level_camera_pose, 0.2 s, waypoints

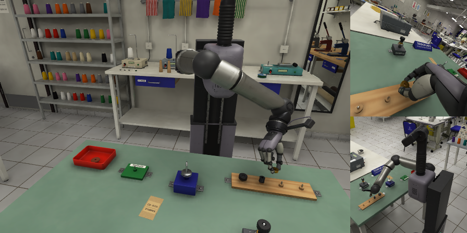R 311 423 535, 18 91 -37, -87 -3 -50, 8, tips 12 24 104, 13 53 105, 5 37 55, -8 35 49. Base. Camera 501, 0 42 91, 100 0 0
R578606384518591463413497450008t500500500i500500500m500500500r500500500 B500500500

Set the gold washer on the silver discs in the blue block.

R561599384516591463411497454000t500506499i501493498
